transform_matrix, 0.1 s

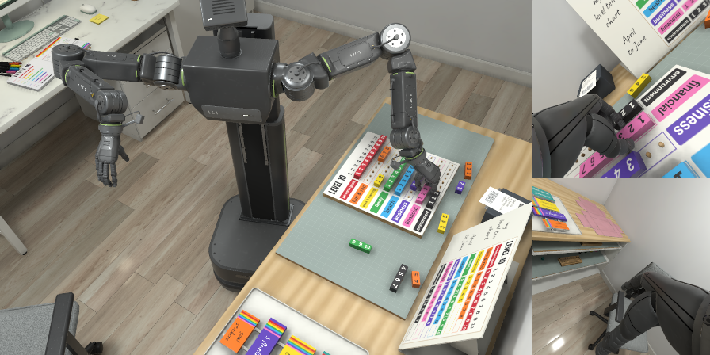R 420 -259 1083, 0 0 -100, 100 0 0, 81, tips 13 -10 103, 18 89 104, 3 90 105, -11 90 102, -24 88 86. L 180 630 872, 0 0 -100, -36 -93 0, 11, tips 13 -23 105, 13 -57 106, 5 -37 60, -8 -30 53, -18 -33 48. Base. Camera 1250 436 2099, -64 -19 -75, -21 97 -8
right matrix: 0.000 1.000 -0.002 0.420 1.000 0.000 -0.002 -0.259 -0.002 -0.002 -1.000 1.083; gripper: 0.081; thumb: 0.013 -0.010 0.103; index: 0.018 0.089 0.104; middle: 0.003 0.090 0.105; ring: -0.011 0.090 0.102; little: -0.024 0.088 0.086
left matrix: 0.932 -0.363 0.000 0.180 -0.363 -0.932 0.002 0.630 0.000 -0.002 -1.000 0.872; gripper: 0.011; thumb: 0.013 -0.023 0.105; index: 0.013 -0.057 0.106; middle: 0.005 -0.037 0.060; ring: -0.008 -0.030 0.053; little: -0.018 -0.033 0.048
base: 0.000 0.000 0.000

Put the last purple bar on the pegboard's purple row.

right matrix: 0.000 1.000 -0.001 0.420 1.000 0.000 -0.001 -0.259 -0.001 -0.001 -1.000 1.084
left matrix: 0.932 -0.364 0.001 0.179 -0.364 -0.932 0.002 0.631 0.000 -0.002 -1.000 0.889; gripper: 0.012
